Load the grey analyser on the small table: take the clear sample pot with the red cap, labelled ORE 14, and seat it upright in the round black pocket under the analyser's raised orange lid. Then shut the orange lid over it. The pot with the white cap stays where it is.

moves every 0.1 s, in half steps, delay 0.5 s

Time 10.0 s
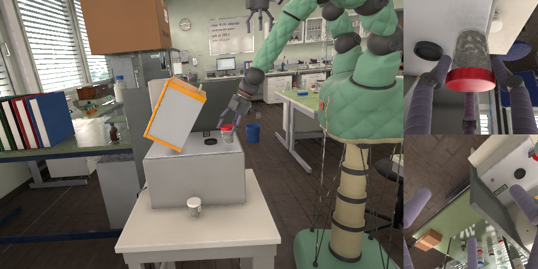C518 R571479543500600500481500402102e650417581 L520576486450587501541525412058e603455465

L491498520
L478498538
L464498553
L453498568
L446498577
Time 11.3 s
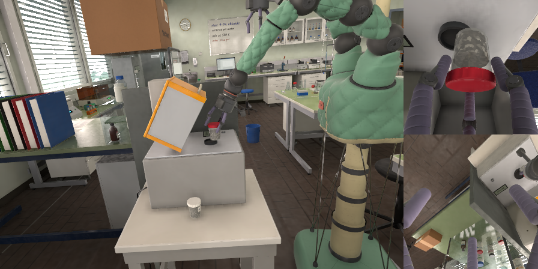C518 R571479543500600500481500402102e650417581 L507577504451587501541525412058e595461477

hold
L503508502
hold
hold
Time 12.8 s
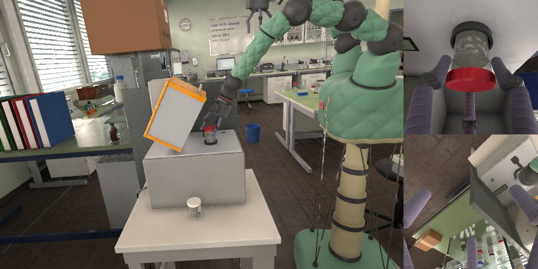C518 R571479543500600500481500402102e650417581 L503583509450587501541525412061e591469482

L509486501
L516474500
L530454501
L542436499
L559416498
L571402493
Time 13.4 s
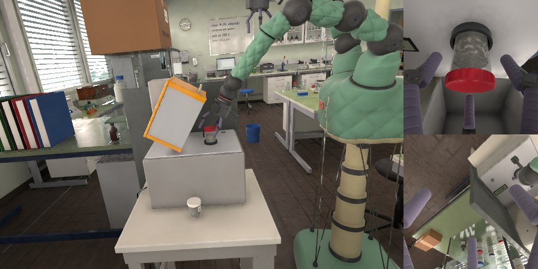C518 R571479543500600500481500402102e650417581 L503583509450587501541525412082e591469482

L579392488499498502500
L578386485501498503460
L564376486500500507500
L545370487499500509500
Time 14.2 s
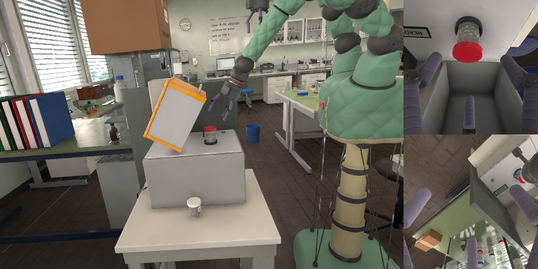C518 R571479543500600500481500402102e650417581 L516562507449586501541525412082e603448477

L431406499499500509500
L423432501
L433458503
L450472503
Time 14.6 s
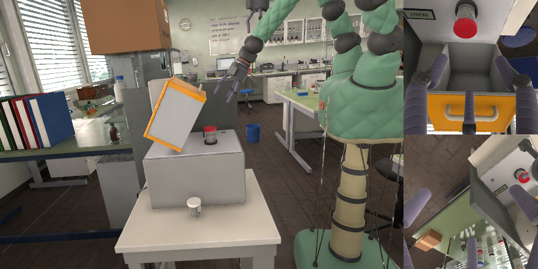C518 R571479543500600500481500402102e650417581 L521542505444583501539528412060e615434474

L471482502
hold
hold
hold
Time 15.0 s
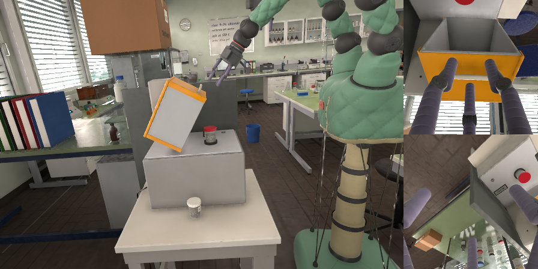C518 R571479543500600500481500402102e650417581 L512526504440580501538530412042e617430473

hold
hold
L496506502
L487514502
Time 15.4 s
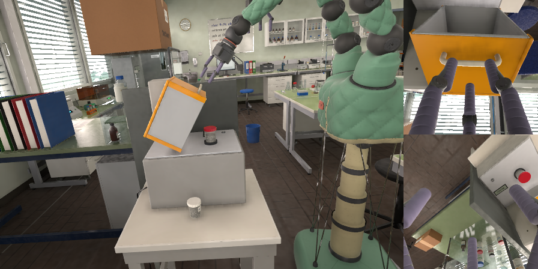C518 R571479543500600500481500402102e650417581 L505523504439580501538530412042e614432475

L476530502
L467540501500498500460
L467542501500498500460
L474534501500500500460
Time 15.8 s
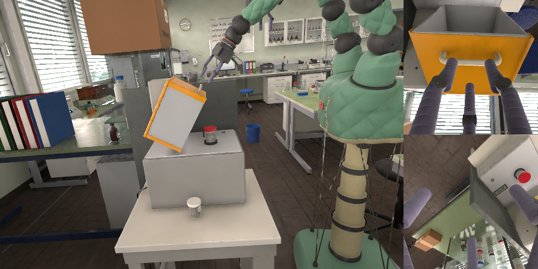C518 R571479543500600500481500402102e650417581 L505523504439579501538530412042e614432475

L486520501
L497508501499500502500
L509504501501500503465
L522506501500500504500
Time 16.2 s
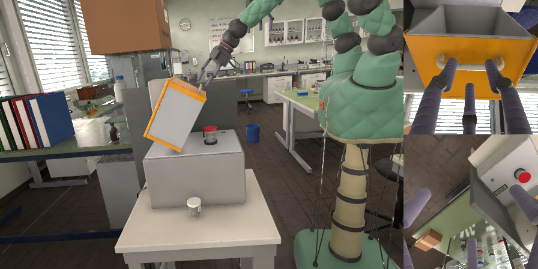C518 R571479543500600500481500402102e650417581 L502527504439580501538530413042e610436476

L544518500499500506500
L567532500499500509500
L586546499499500509500
L598560499500500507500
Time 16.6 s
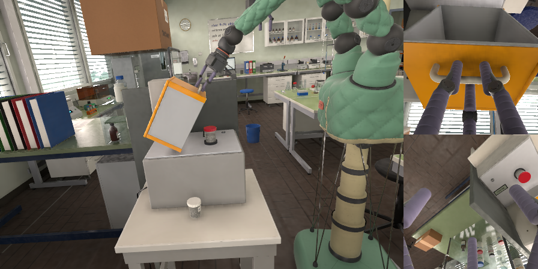C518 R571479543500600500481500402102e650417581 L498532504440580501538530413018e607440477

L602570499500500507500
L602580499500500507500
L599590500500500507500
L593596499500500507500e518552501
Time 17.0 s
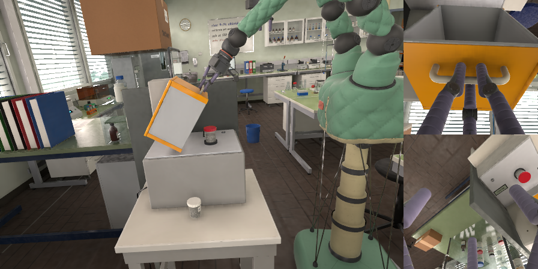C518 R570479543500600500481500402102e650417581 L501533504436577501537532413016e609438475

L586602499500500507500e508558502
L579608500500500507500e495566504
L570612499500500507500e485574505
L563614500500500507500
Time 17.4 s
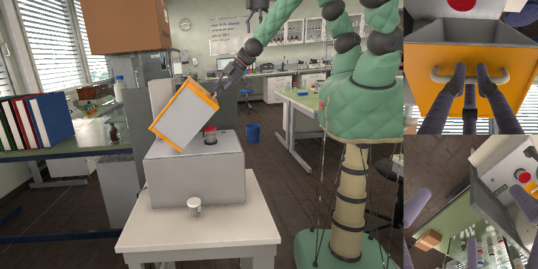C518 R571479543500600500481500402102e650417581 L514542504430572501534534413017e615438474

L553614501500500507500
L546612501500500507500
L534602501500500507500
L527588502500500504500
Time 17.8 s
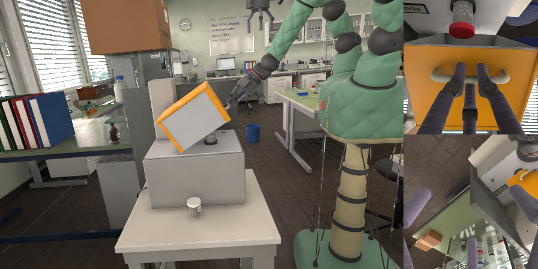C518 R571479543500600500481500402102e650418581 L527555504425566501532537413017e618446473

L518568501499500502500
L512552503499500502500
L508542502
L508538502
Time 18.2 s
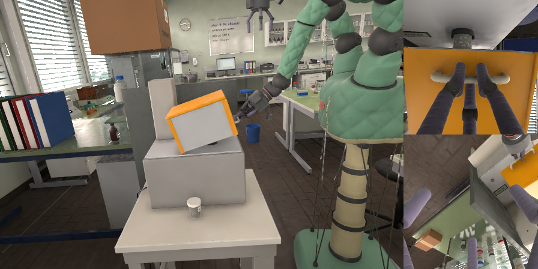C518 R571479543500600500481500402102e650418581 L536573503421561502529540413017e615458474

L506534501500500500500
L505530503
L505522503
L505522503499500497500
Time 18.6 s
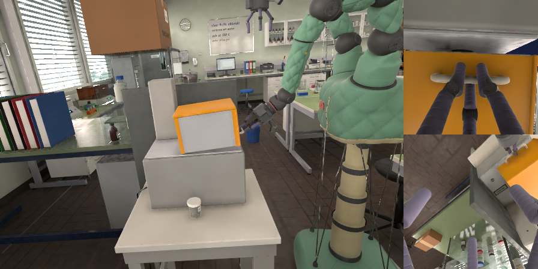C518 R571479543500600500481500402102e650418581 L539585503418558502527541413017e611469475

hold
hold
hold
hold
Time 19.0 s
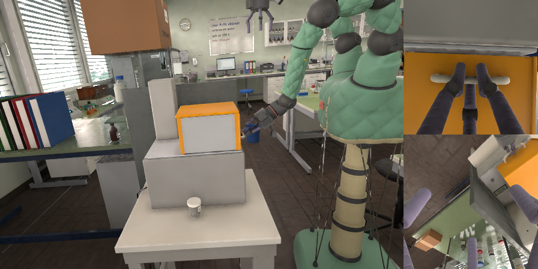C518 R571479543500600500481500402102e650418581 L540589503417556502526542413017e609474475

L503514502
L503506502500500493527
L503504502
hold
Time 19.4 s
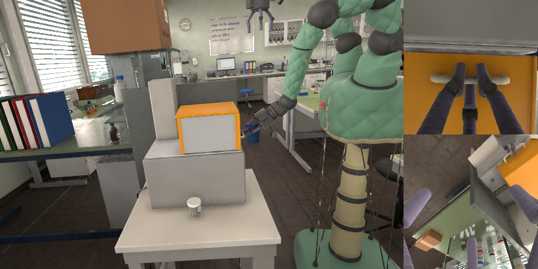C518 R571479543500600500481500402102e649418581 L540589503417555502526542413016e609475475

hold
hold
hold
hold
L500492500
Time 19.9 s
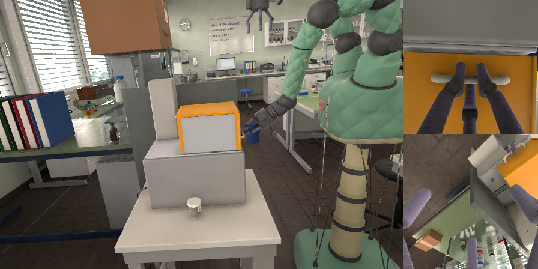C518 R571479543500600500481500402102e649418581 L540589503417556501527541413016e609474475

L502492501
L511488502
L522480501499500502540
L542462499499500502540
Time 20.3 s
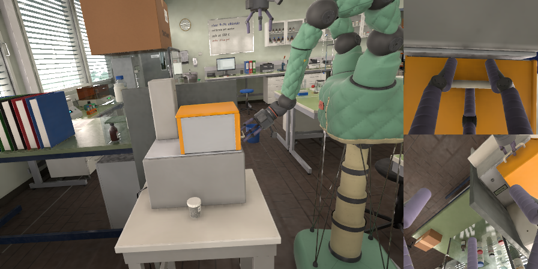C518 R570479543500600500481500402102e650418581 L540590504418558502527541413043e609474475

L558444499500500500540
L560424500500500500540
L557416501500500500540
L543424502
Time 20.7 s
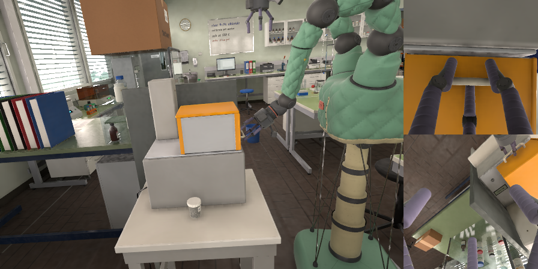C518 R571479543500600500481500402102e650418581 L540589503418558501527541413043e610473475

L531440502
L518464501
L511480502
hold
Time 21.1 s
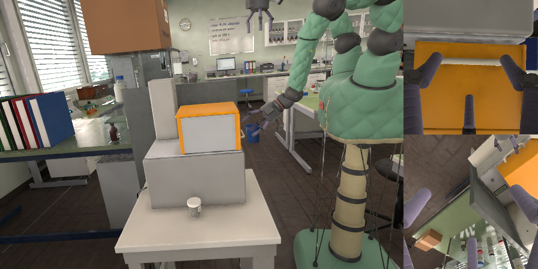C518 R571479543500600500481500402102e650418581 L548581503418558501527541413084e614466474

hold
hold
hold
hold
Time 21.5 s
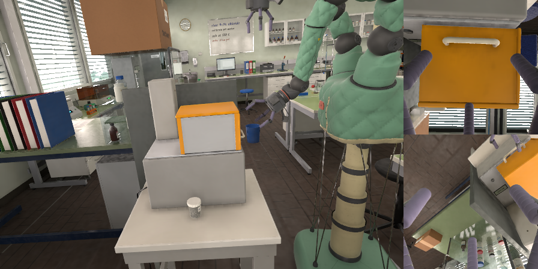C518 R571479543500600500481500402102e650418581 L553572503418558501527541413102e620457473

hold
hold
hold
hold
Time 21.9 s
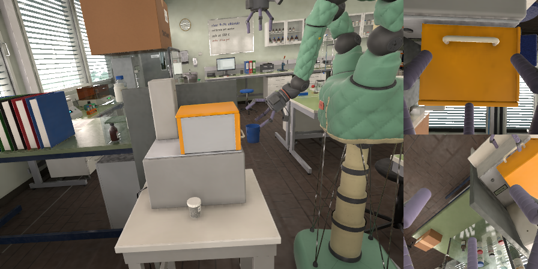C518 R571479543500600500481500402102e650418581 L553572503418558501527541413102e621456473

hold
hold
hold
hold
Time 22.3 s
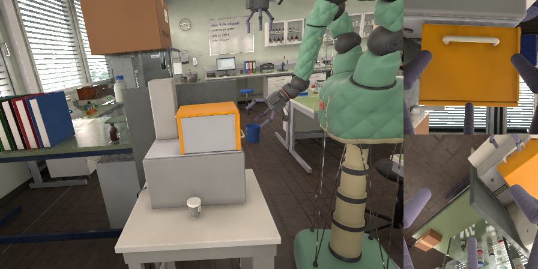C518 R571479543500600500481500402102e650418581 L553572503418558501527541413102e621456473

done
